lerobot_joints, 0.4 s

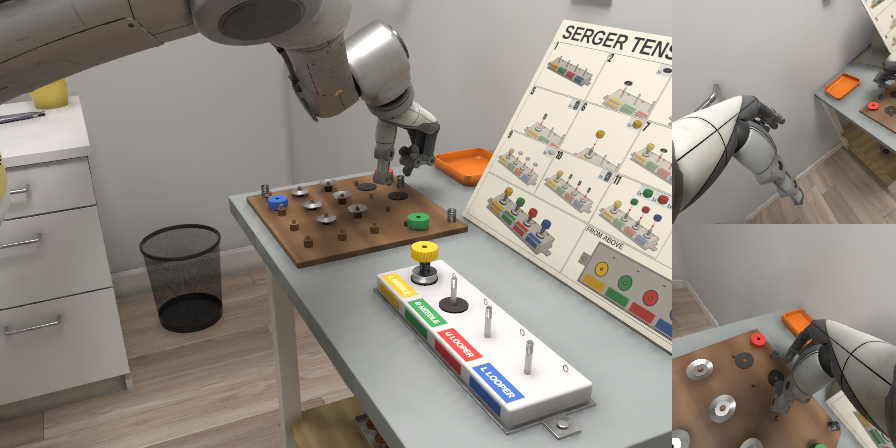R joints 103 43 -109 103 70 -29 66, 686 17 860, -8 11 -99, 82 57 0, 20, tips 16 25 122, 17 76 124, 7 47 80, -11 43 71. L joints 62 77 -23 123 79 -98 55, 584 339 1087, 0 0 -100, -100 0 0, 104, tips 9 10 133, 25 -112 135, 6 -113 135, -11 -113 131. Torso joints 571. Base. Camera 381 -900 1222, 20 89 -41, 97 -24 -4
{"right_j1.pos": 103.3, "right_j2.pos": 43.2, "right_j3.pos": -108.5, "right_j4.pos": 102.8, "right_j5.pos": 69.8, "right_j6.pos": -28.9, "right_j7.pos": 65.7, "right_grip.pos": 19, "right_thumb_x.pos": 15.6, "right_thumb_y.pos": 25.5, "right_thumb_z.pos": 121.8, "right_index_x.pos": 17.1, "right_index_y.pos": 76.0, "right_index_z.pos": 123.5, "right_middle_x.pos": 7.0, "right_middle_y.pos": 46.6, "right_middle_z.pos": 79.9, "right_ring_x.pos": -10.5, "right_ring_y.pos": 43.3, "right_ring_z.pos": 70.8, "left_j1.pos": 62.2, "left_j2.pos": 77.2, "left_j3.pos": -23.2, "left_j4.pos": 123.2, "left_j5.pos": 78.6, "left_j6.pos": -98.1, "left_j7.pos": 55.0, "left_grip.pos": 100, "left_thumb_x.pos": 8.8, "left_thumb_y.pos": 10.0, "left_thumb_z.pos": 133.1, "left_index_x.pos": 24.9, "left_index_y.pos": -112.4, "left_index_z.pos": 134.9, "left_middle_x.pos": 6.5, "left_middle_y.pos": -112.6, "left_middle_z.pos": 135.3, "left_ring_x.pos": -11.3, "left_ring_y.pos": -113.3, "left_ring_z.pos": 131.3, "t1.pos": 570.6, "forward.pos": 0.0, "left.pos": 0.0, "turn_left.pos": 0.0}

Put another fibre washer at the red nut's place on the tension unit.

{"right_j1.pos": 102.9, "right_j2.pos": 43.0, "right_j3.pos": -108.4, "right_j4.pos": 102.6, "right_j5.pos": 69.1, "right_j6.pos": -28.7, "right_j7.pos": 66.0, "right_grip.pos": 19, "right_thumb_x.pos": 15.6, "right_thumb_y.pos": 25.4, "right_thumb_z.pos": 121.8, "right_index_x.pos": 16.8, "right_index_y.pos": 76.0, "right_index_z.pos": 123.4, "right_middle_x.pos": 7.0, "right_middle_y.pos": 46.6, "right_middle_z.pos": 80.0, "right_ring_x.pos": -10.5, "right_ring_y.pos": 43.6, "right_ring_z.pos": 70.3, "left_j1.pos": 62.2, "left_j2.pos": 77.2, "left_j3.pos": -23.2, "left_j4.pos": 123.2, "left_j5.pos": 78.7, "left_j6.pos": -98.1, "left_j7.pos": 55.0, "left_grip.pos": 100, "left_thumb_x.pos": 8.8, "left_thumb_y.pos": 10.0, "left_thumb_z.pos": 133.1, "left_index_x.pos": 24.9, "left_index_y.pos": -112.4, "left_index_z.pos": 134.9, "left_middle_x.pos": 6.5, "left_middle_y.pos": -112.6, "left_middle_z.pos": 135.3, "left_ring_x.pos": -11.3, "left_ring_y.pos": -113.3, "left_ring_z.pos": 131.3, "t1.pos": 570.7, "forward.pos": 0.1, "left.pos": -0.1, "turn_left.pos": 0.0}
